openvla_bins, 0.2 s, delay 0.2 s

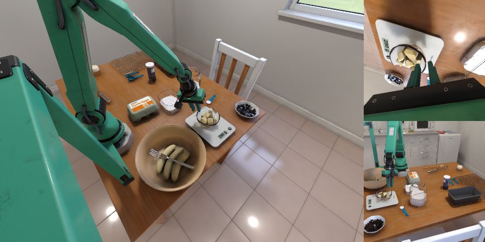R 70 -59 656, 31 51 80, -89 -14 43, 19. Camera 1330, 0 -62 -79

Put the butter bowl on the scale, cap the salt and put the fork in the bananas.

127 115 112 128 128 128 174
